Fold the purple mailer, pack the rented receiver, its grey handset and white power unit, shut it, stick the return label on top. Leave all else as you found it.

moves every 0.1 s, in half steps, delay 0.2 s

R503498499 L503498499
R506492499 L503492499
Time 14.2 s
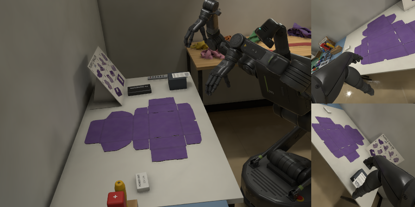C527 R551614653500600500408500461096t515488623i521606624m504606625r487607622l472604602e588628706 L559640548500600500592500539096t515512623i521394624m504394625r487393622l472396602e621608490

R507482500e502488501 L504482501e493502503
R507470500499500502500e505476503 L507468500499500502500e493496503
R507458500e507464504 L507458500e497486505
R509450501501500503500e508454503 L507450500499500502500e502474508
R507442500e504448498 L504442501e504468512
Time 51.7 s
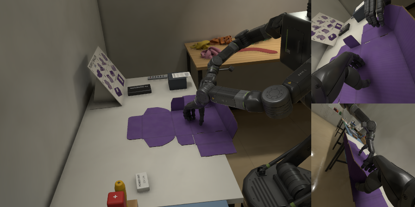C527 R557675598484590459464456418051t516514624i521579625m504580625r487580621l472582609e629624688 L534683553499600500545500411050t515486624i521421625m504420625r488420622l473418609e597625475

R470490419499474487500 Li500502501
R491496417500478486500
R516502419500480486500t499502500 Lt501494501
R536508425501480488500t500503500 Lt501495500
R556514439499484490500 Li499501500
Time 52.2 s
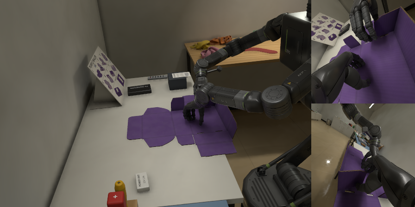C527 R551673579504589455482456412052t514513624i521579625m504580625r487580621l472582609e609632670 L534683553499600500545501411049t515485624i521422626m504421626r488420622l473418609e597625475

R561516456498488492500e501510491 Lm500501500
R544514477
R511502495 Li499501499
R471488519501508506500t502501501 Lm500501500
R443474539502518511500t503500501 Lt501496500
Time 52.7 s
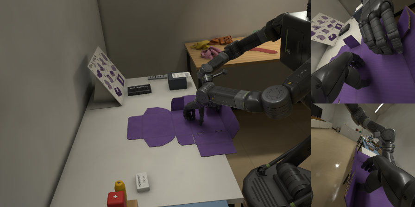C527 R562675569513589455488457411049t513515624i521579625m504580625r487580621l472582609e608634667 L534683553499600500545500411049t515485625i521421626m504420626r488420622l473418609e597625475

R441464559502526511500
R460456567502528508500t501499500 Lt501497500
R485444569503524507500 Li500499500
R503440560502516504500e534452557
R507458536
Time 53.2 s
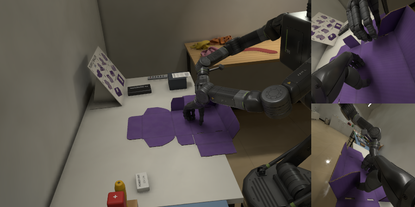C527 R551666583498590456475457413049t515515625i521579625m504580625r487580621l472582609e613627676 L534683553500600499545500411048t515485624i520422625m504420625r488420622l473418609e597625476

Li501499501
R501498498 Li501498501m499501501
Lt501498500
hold
R497496498 L507518493m499501500
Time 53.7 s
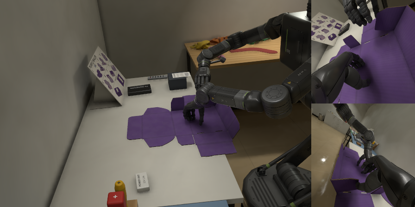C527 R552661588496590456472457414050t515515625i521579625m504580625r487580621l472582609e615623681 L534683553499600500545500411048t515485624i520422625m504420625r488420622l473418609e597625476

R490478491507502500500 L508482491t500498500i501497500
R481462482514504500500 L513442487499500497500t500499500e499468473
R470470470524504500500 L525412473506498502500t500501500i501499500m500501500
R462496460533506498500 L542410451513498506500t500502500i500501500m501500500
R456518451537506499500 L560424432518498510500
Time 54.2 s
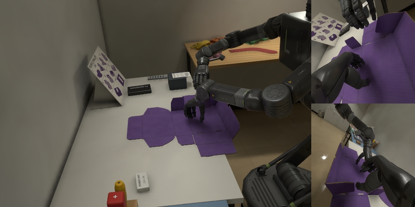C527 R549657586496592462471462412050t515515625i521579625m504580625r487580621l472582609e613620680 L535676551500600500545500411048t515483624i521419625m503421625r488420622l473418609e597623473

R455532448536506500500 L566434424519498511500
R460550444533506498500 L571440420522496510500
R465566440527506496500 L574446422522496510500
R470580437522506496500e449512410 L582460428519492511500
R474582439518504495500 L589480437518486510500
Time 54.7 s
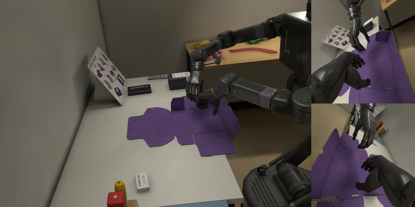C527 R539665575497599490466489407050t515515625i521579625m504580625r487580621l472582609e596616666 L549659535492599515546517413049t515485624i521420626m504421625r488420622l473418609e612617451

R483570457512502496500 L595504446516482508500
R491556477507502497500 L596528454514480507500
R499544494 L579558472512484508500
R502538501 L557578488512490508500
R502528504 L531562497
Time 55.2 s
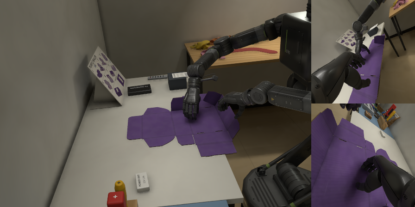C527 R534682565501600502463502407050t515515625i521579625m504580625r487580621l472582609e588620647 L570659521481594526555533423049t515485624i521420626m504421625r488420622l473418609e640611432

R503528507 L512530501
Ri499503501 L497506501
Rt499500500
Rm499503501
R503528507503500499500i499505501
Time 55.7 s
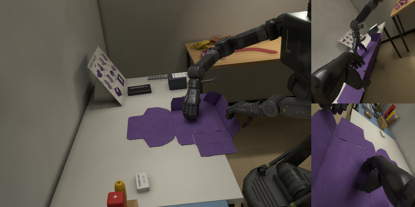C527 R534683564500600500463500407048t515514625i521577625m504578625r487580621l472582609e588621646 L576669520477593530556538426049t515485624i521420626m504421625r488420622l473418609e648612431

hold
Ri500506501m500503501 L493500503
R502528508t500502499i500507500
hold
Ri500508500m500503500
Rm500503501
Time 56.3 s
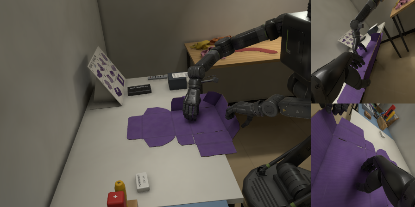C527 R534683564500600500463500407049t515513624i521577625m504579625r487580621l472582609e588622646 L576669521477593530556538426049t515485624i521420626m504421625r488420622l473418609e647613431

Ri500508501
Ri499508501 L484516502
Rt499502501i499509501 L460548499e467520514
L448564499501502498500e455526520
L455540499503508502500e464512514
Ri500509501 L468508498507512504500e478500507
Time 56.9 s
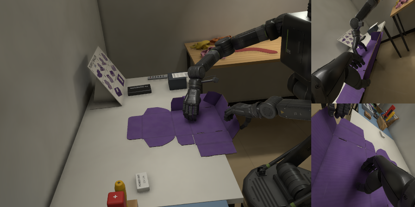C527 R534683564499600500463500407049t515514624i521578625m504580625r487580621l472582609e588622647 L572674521477593530556538426049t515485624i521420626m504421625r488420622l473418609e642616433

Rm500503502 L473492497507512507500t499501500e492504504
L475488498508512506500e500520507
L468482508508520503500e490532515
Rm500502501 L456474519506530502500e463534526
L447468539503536499500
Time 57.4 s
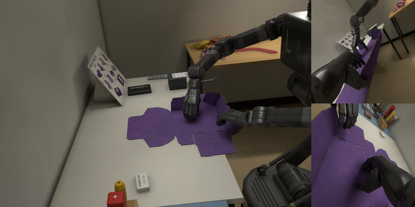C527 R534682564499600500463500407050t515515625i521579626m504580625r487580621l472582609e588622647 L565676520477590537548544424050t515486624i521420626m504421625r488420622l473418609e639619435

Ri500509500 L449468557501534498500t499498500
L462476574501528496500
L480488580501522496500t499497500
Rt498501500m499502501 L500504582501520496500t500496500
L518514577501520496500t500496500e459516540
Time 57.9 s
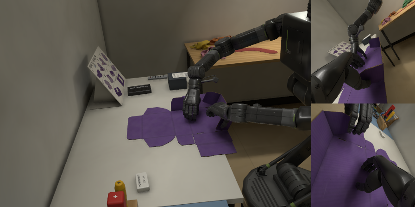C527 R534682564499600500463500407050t516514625i521580626m504579625r487580621l472582609e588622647 L556670531488589544528545415052t515488624i521420626m504421625r488420622l473418609e626624443

L537526566501518496500t500496500e475516529
Rm499503501 L548532554501514496500
Ri500507500 L543528536501510498500t501497500
hold
Rt498501500i500506500 L488492489500496500500t503499500
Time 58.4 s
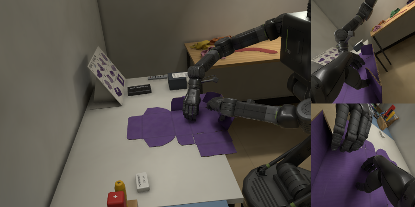C527 R534682564500600500463500407051t515514625i521581625m504579625r487580621l472582609e588621646 L563674549499589545515545412049t513485624i521420626m504421625r488420622l473418609e618630452

L460472466499486502500t504500500
L451454443501476503500
L463450429501472503500t502502500
Ri500505500 L491446427499474502500t500502500e545448444
Rt497501500i500505501 L516442434499480502500
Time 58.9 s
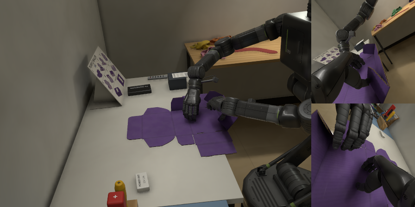C527 R534683564500600500463500407051t515514625i521581625m504579625r487580621l472582609e588621646 L559670545494589545520545413048t516484624i521420626m504421625r488420622l473418609e619627449

R503528507 L524454454499488502500t499501500
Ri501504501
Rm499503501
hold
hold
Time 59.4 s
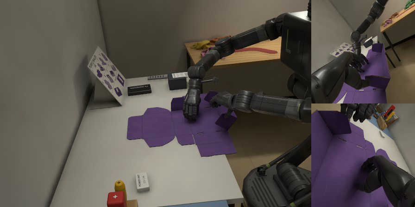C527 R534682564499600500463500407051t515514625i520580626m504579625r487580621l472582609e588621646 L561659531486589543532545417049t516485624i521420626m504421625r488420622l473418609e629617439

Ri501504500 L497500501
Rt497502499
Ri501503500 L498500499
hold
hold
Rt498502500m500503501
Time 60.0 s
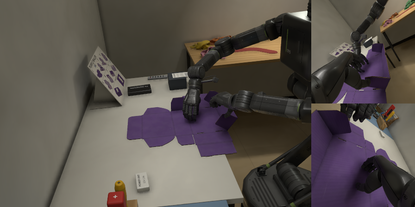C527 R534683564499600500463500407051t515514624i521580625m504579625r487580621l472582609e588621646 L561659531486589543532545417049t515485624i521420626m504421625r488420622l473418609e629617439

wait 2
R513504506504506498500i500502500 L484476492
R524482507504512498500 L468456479500498500500
R534476503501522498500t500500501m500501501 L442462461499496502500
R537478503500530500500t502499500i500498500m500499500 L428490446
R542490502499536502500t502499500i500497500m500497499 L416512439498496503500e469512520
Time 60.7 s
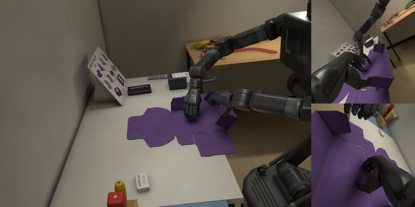C527 R536681565500600501458501409051t513516624i521582625m504582626r487580621l472582609e589620650 L557654528486589543533545417049t515485624i521420626m504421625r488420622l473418609e628615438

R542498502499538502500e512506522 L412520441498494503500
R542500499497538501500 L411530450498494503500
R539500500497538501500 L410538459499494502500
R534502499497534501500 L411548464497492501500
R526508501497526501500 L412552470499490502500
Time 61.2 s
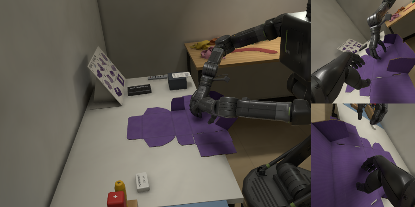C527 R544680565499600500435500424050t515515624i521579625m504580625r487580621l472582609e592621655 L538657515483589541535545418049t515485624i521420626m504421625r488420622l473418609e621619443

R516518501499516502500 L425556479
R509528501 L443558488503496502500
R504528501501502503500 L467560502507500504500
R505526503499500504500 L486558510510504507500
R507528504499500512500 L498542511
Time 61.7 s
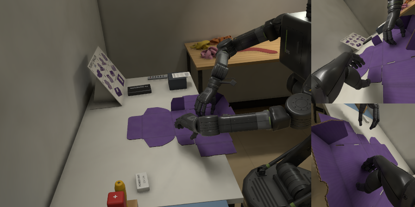C527 R549683564498600499422497438050t515514624i521579625m504579625r487580621l472582609e595627655 L518671509481589541538546420049t515485624i521420626m504421625r488420622l473418609e608626458

R508528503500500517500t501501501m501501501 L498518506
R509528504501500520500t501502501i500502500 Le498494499
R507528504501500520500m501502501
hold
Rt502503501i500502501
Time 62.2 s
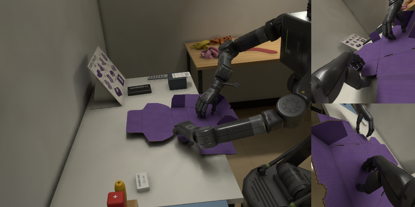C527 R550682564486599498422488438050t514513624i521578625m504578625r487580621l472582609e597630656 L516679511479586546535550421049t515485624i521420626m504421625r488420622l473418609e605630466

Ri500502501m501502502
Ri500503501
Rm500503502
hold
Rt502503500
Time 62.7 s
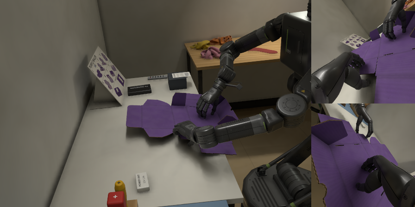C527 R550682564481598498423484438050t514514625i521578626m504579625r487580621l472582609e598631656 L516678510479587545536550421049t515485624i521420626m504421625r488420622l473418609e605630466

Rt503503500 L494502508
R499530504 L492502523
L489488541
Ri500503500m501503501 L490464551498500499500
R498530503502500494500m501504501 L491446559495500497500
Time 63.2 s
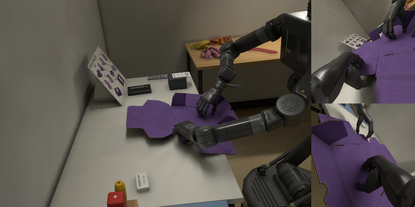C527 R550682564481598498423484438050t514514624i521579626m504579625r487580621l472582609e598631656 L516679512479586546536550421049t515485624i521420626m504421625r488420622l473418609e605630467

R498530503500500486500 L495446569493500496500
R496530502501500477500 L493460582491500496500e481470504
R495530504501500474500t504503501 L492480586489500495500t500497500
R495530504502500472500i500501500m500503501 L491500588489500495500
R498530503502500472500t504503500 L493522585491500496500t501496500
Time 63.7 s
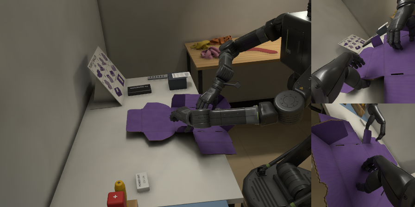C527 R550682564488599498422490438050t514514624i521580626m504579625r487580621l472582609e597629656 L515669527481589542537546419051t515487624i521420626m504421625r488420622l473418609e602626466

R501530503501500477500i500501499e488490489 L495542576492500497500
L496560560495500497500
R507528504503500492500t499499500m500505502 L498558539
Rt497498500m500506503 L499534519t501498500
Ri500503501
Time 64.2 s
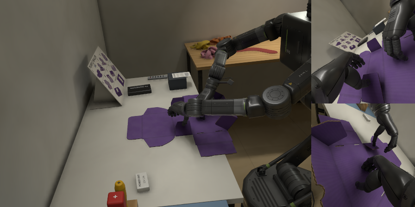C527 R549683564504600498422502438046t518517624i521578624m504578624r487580621l472582609e593625654 L513675545484592535538538416049t515485624i521420626m504421625r488420622l473418609e596626477

Rt497497500m500506503 Lt501500500
Rm500507504 L501512503500500500500
Lt501501500
Ri501503501 Lt502501501
Rt501500500 L501510498t501498501i500503500m500503500r500503500l500502500
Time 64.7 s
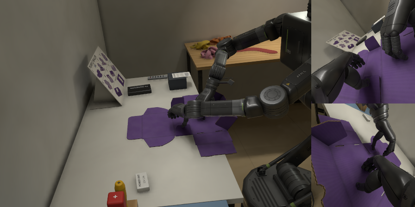C527 R549683564504600498421501438049t515514624i521579625m504578624r487580621l472582609e593625654 L513678547484593534538537416048t515484624i521420626m504421625r488420622l473418609e596627480

Ri501503501m501508504 L502496487498502496500t501496501i500505500m500505500r500505500l500504500
L502480472493506493500i500505500m500505500r500505500e492470483
Ri501504501 L499462463488506492500t500496500i500505500m500505500r500505500l500504500e490456479
Rm500509504 L499456458488506492500t500496500i500505500m500505500r500505500l500504500
L502470461487506491500t500495500i500506500m500505500r500505500l500504500
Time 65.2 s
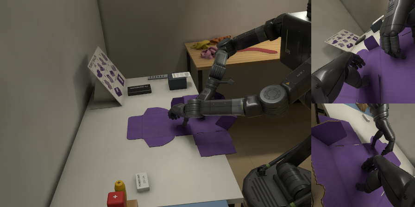C527 R549683564503600497421501438049t515514624i521579625m504578624r487580621l472582609e593625654 L514677546487594532538534414040t515480625i521424626m504425625r488424622l473422609e595625479

Rm500510504 L501484462488506489500t500496500i500506500m500505500r500505500l500504500
R507530504 L501492462488506489500t500495500i500506500m500505500r500505500l500504500
Rm499510504 L500496464487506491500t500495500i500506500m500505500r500505500l500504500
L498498470487506491500t500495500i500506500m500505500r500505500l500505500
Ri500505500m499511504 L500500478488506492500t500495500i500506500m500505500r500505500l500505500
